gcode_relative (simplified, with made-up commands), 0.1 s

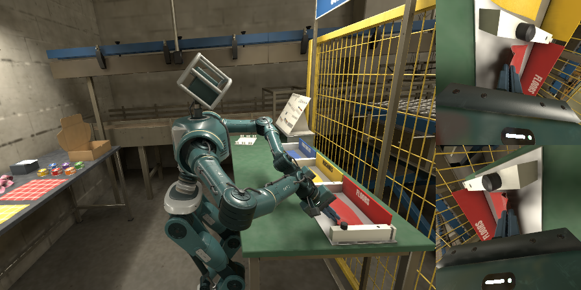R 523 -303 41, 69 0 -72, -72 0 -69, 2. L 521 -132 42, 70 2 -72, 72 -1 70, 2. Base. Camera 155 -997 559, -5 95 -30, 100 3 -7

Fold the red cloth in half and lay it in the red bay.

T1 G91 G1 X-3.1 Y-0.1 Z-3.6 A0.0 B-0.3 C0.0 S0.0
T2 G91 G1 X-3.3 Y-0.1 Z-4.0 A-0.1 B-0.3 C0.0 S0.0
